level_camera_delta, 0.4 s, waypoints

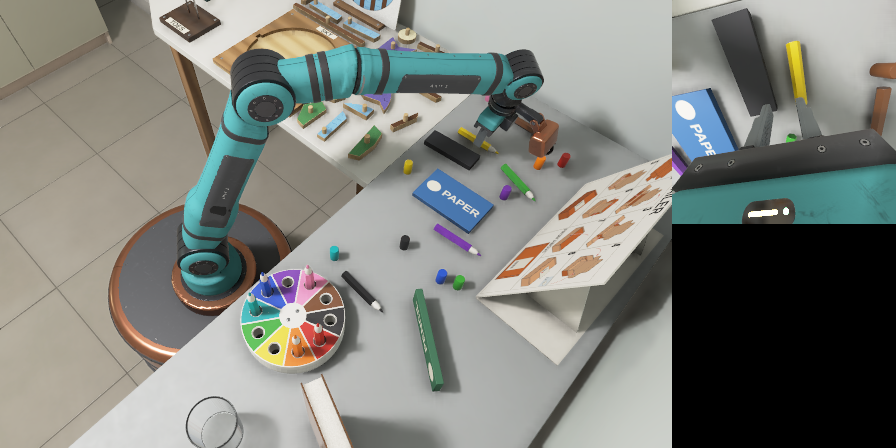R 368 963 886, -9 99 12, 66 -3 75, 33. Base. Camera 1027, -1 84 54, 100 1 0

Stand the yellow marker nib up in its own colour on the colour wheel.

R520505523501504505500 B500500500
